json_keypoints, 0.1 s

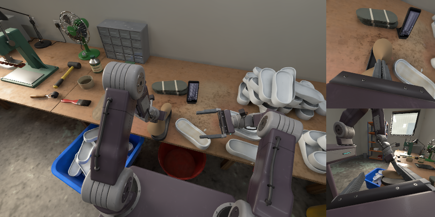R 437 -48 202, -29 95 -12, 91 31 29, 110. L 513 170 102, 60 -12 -79, -6 -99 10, 3. Camera 16 21 795, 61 17 -77, 28 -96 0
{"right": {"points": [471.2, -161.7, 216.4, 377.9, -67.8, 183.0, 495.8, -27.5, 220.1]}, "left": {"points": [440.6, 184.8, 196.8, 512.2, 159.2, 103.3, 513.7, 181.5, 101.0]}}

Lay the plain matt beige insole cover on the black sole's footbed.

{"right": {"points": [471.0, -161.7, 216.5, 377.8, -67.8, 183.0, 495.6, -27.5, 220.3]}, "left": {"points": [440.3, 185.1, 194.1, 511.9, 158.7, 100.7, 513.4, 182.3, 98.3]}}
